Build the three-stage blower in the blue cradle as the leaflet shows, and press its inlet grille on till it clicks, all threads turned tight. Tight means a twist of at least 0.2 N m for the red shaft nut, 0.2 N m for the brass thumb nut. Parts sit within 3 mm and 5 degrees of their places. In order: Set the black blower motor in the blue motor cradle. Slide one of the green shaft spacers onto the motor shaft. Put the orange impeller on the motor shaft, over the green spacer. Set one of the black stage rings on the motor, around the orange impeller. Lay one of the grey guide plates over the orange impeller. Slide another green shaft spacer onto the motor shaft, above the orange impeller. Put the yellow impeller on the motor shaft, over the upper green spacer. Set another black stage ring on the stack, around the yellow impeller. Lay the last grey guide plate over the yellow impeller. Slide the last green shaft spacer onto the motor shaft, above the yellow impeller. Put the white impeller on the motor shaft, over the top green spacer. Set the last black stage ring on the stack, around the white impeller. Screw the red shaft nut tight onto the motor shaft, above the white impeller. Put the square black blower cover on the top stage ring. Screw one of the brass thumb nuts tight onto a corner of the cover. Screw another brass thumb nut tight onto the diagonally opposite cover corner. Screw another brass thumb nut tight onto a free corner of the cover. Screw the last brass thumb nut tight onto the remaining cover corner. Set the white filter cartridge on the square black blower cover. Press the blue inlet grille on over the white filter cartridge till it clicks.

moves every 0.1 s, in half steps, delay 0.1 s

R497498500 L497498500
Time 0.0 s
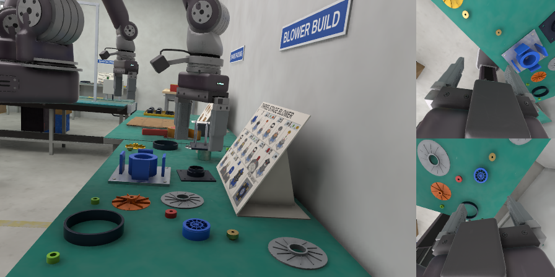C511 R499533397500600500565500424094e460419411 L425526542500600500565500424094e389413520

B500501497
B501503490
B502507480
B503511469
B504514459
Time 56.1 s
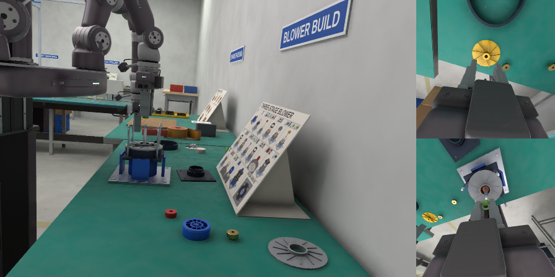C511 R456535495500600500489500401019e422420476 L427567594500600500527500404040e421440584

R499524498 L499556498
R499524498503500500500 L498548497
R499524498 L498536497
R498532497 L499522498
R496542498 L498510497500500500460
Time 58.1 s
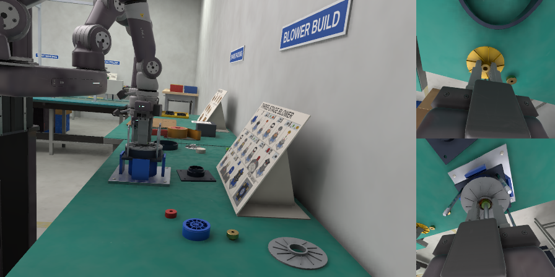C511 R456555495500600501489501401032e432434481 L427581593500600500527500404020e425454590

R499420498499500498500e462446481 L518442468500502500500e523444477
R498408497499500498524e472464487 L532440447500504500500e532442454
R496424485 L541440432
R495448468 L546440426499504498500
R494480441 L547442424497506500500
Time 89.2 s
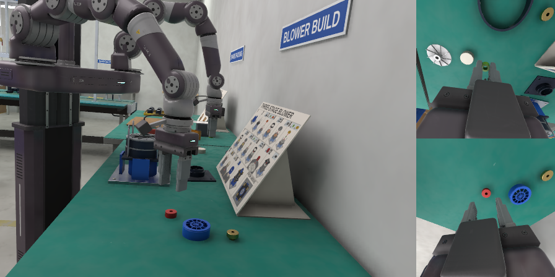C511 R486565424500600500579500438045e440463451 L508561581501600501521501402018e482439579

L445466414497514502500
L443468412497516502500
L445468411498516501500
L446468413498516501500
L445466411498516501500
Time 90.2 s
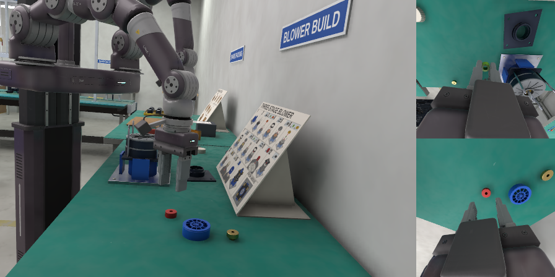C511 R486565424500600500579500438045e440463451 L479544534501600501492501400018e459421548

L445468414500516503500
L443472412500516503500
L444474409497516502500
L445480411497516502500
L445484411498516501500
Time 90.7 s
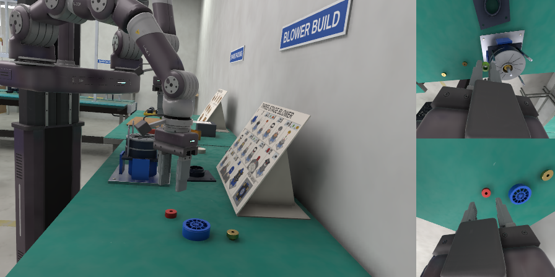C511 R486565424500600500579500438045e440463451 L465536511501600501478501403018e446416537

L451490422498514501500
L462494439497512502500
L476496463
L488498484498502501500
hold
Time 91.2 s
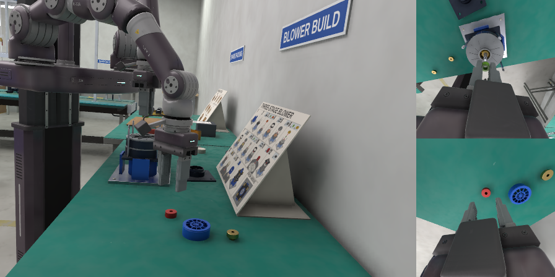C511 R486565424500600500579500438045e440463451 L455534495501600500468500405018e439418529

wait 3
L500498503
L501500504
L501500504
hold
hold
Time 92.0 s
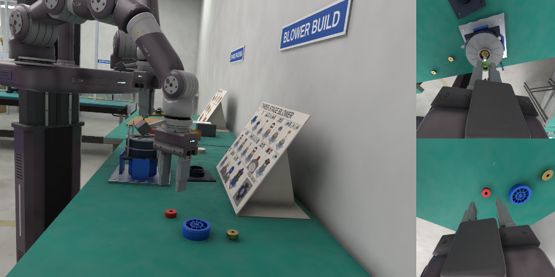C511 R486565424500600500579500438045e440463451 L455535495500600500468500405018e439418529

L502512503
L502524503
L502528503
L501524502500500500500
L498522501
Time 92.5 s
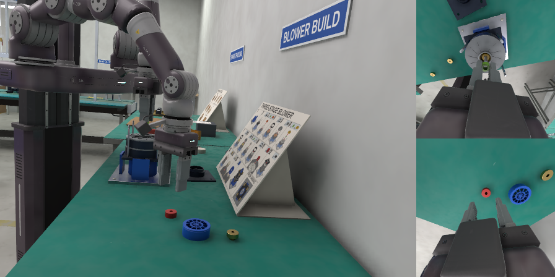C511 R486565424500600500579500438045e440463451 L456540495500600500468500405018e440421526

L497524502
L498528501
L498532501
L500530503
L500522503
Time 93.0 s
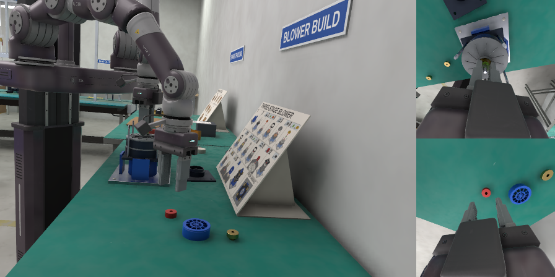C511 R486565424500600500579500438045e440463451 L456548495500600501468501405018e442426522

hold
L500502503
hold
hold
L500498503
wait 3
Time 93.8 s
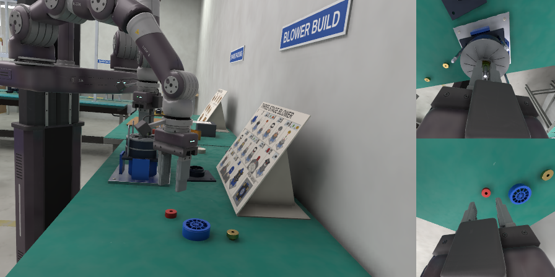C511 R486565424500600500579500438045e440463451 L456550495500600500468500405018e443428521

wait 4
L500498503500500500514
hold
hold
hold
L498494501
L498472501
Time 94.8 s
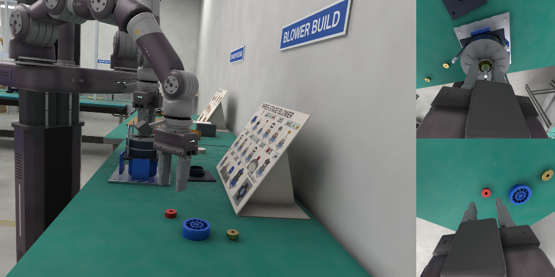C511 R486565424500600500579500438045e440463451 L456550495500600500468500405032e443428521

L500450503
L499434508
L502436519500500500508
L512458541
L521486565
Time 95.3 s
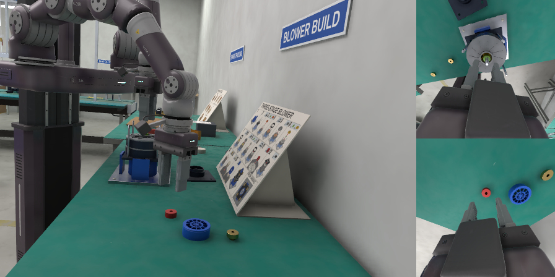C511 R486565424500600500579500438045e440463451 L457537497500600500468500405039e440419529

L528504587
L531514598
L532518605
L532520605502498499500
L532524605502496499500
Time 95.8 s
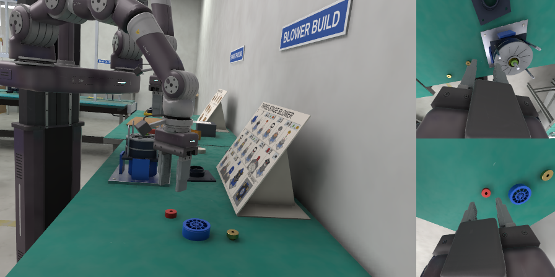C511 R486565424500600500579500438045e440463451 L464538519499600499468499405040e446416540

L532526602503494498500
L532526602503492498500
L531526603502490499500
L531526603502490499500
L529528604503490498500
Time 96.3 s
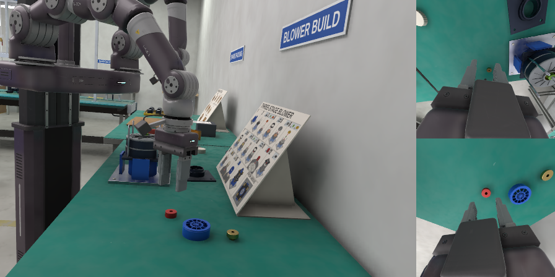C511 R486565424500600500579500438045e440463451 L473544546500600499474499403040e458419553

L528528606503490498500
Re500500500 L525528605503490500500e531528575
L525526605500490500500
L522524605502492499500
L518524606503494498500
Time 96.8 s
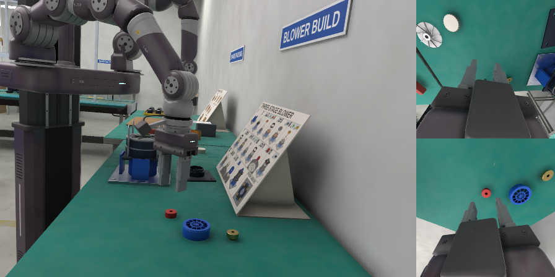C511 R486565424500600500579500438045e440463451 L481552573499600499483499401040e468426573

L516528604502494499500
L520526606
L518526606
L515526603
L516524597
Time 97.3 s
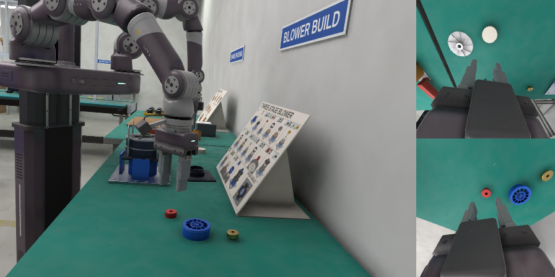C511 R486565424500600500579500438045e440463451 L487560601500600499487499401040e471434594

L512518577
L507514553
L502506529
hold
hold
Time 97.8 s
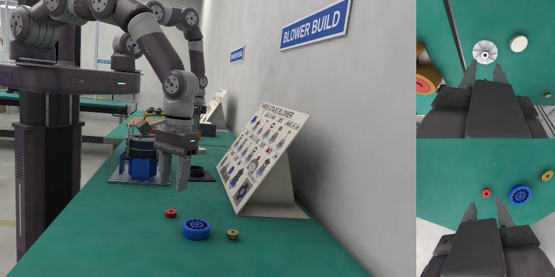C511 R486565424500600500579500438045e440463451 L490565618500600499487499401040e471441605

hold
hold
hold
hold
L498498497
hold
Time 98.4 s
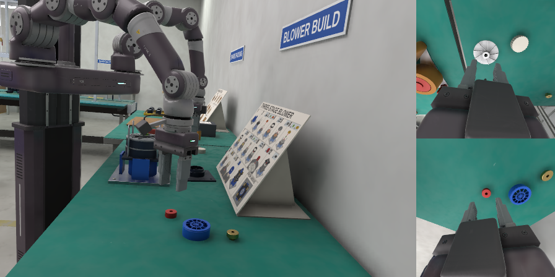C511 R486565424500600500579500438045e440463451 L490565618500600500487500401040e471441605

hold
L497502500
L497520500
L497538500
L497552500
